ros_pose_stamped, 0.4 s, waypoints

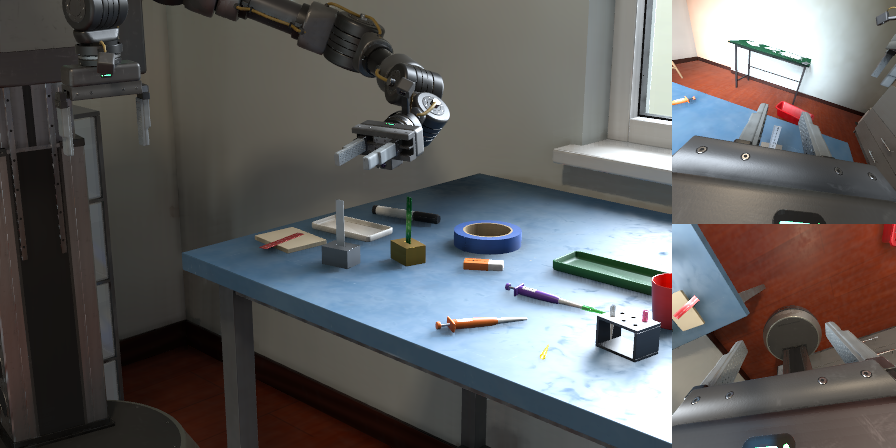R 456 -25 203, 0 0 -100, 0 -100 0, 110. L 633 317 161, 38 -91 -14, -92 -38 0, 44. Camera 1977 -544 533, -82 50 -29, 53 85 -2
right_pose: {position: {x: 0.4562, y: -0.0248, z: 0.2025}, orientation: {x: 1.000, y: 0.000, z: 0.000, w: 0.000}}
right_gripper: {position: 0.1100}
left_pose: {position: {x: 0.6333, y: 0.3175, z: 0.1612}, orientation: {x: 0.629, y: -0.418, z: 0.544, w: 0.366}}
left_gripper: {position: 0.0440}

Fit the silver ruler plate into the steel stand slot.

right_pose: {position: {x: 0.4564, y: -0.0249, z: 0.2027}, orientation: {x: 1.000, y: 0.000, z: 0.000, w: 0.000}}
left_pose: {position: {x: 0.6330, y: 0.3195, z: 0.1686}, orientation: {x: 0.628, y: -0.418, z: 0.544, w: 0.367}}
